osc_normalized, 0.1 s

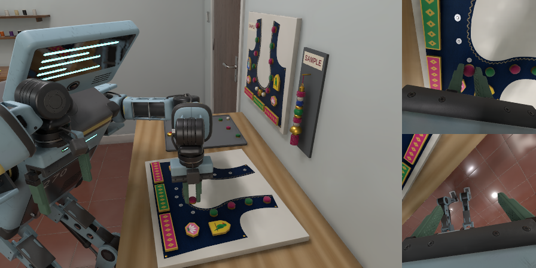R 357 -213 219, 0 0 -100, 0 -100 0, 110. L 547 23 77, 0 0 -100, 87 49 0, 22. Base. Camera 811 -576 590, -33 84 -43, 93 36 -1

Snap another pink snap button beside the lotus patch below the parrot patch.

[0.000, 0.000, 0.000, 0.000, 0.000, 0.000, -1.00, -0.001, 0.002, -0.057, 0.000, 0.000, 0.000, 1.00, 0.000, 0.000, 0.000]
